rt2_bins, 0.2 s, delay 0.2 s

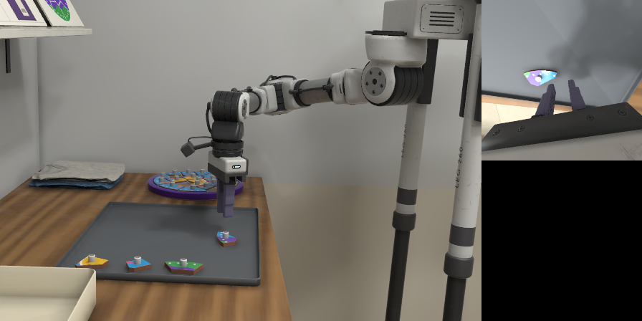R 602 35 800, 0 0 -100, 27 -96 0, 26. Base. Camera 730 1363 1184, -12 -97 -20, -99 11 4

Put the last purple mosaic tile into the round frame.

0 128 137 126 129 127 113 195 128 128 128
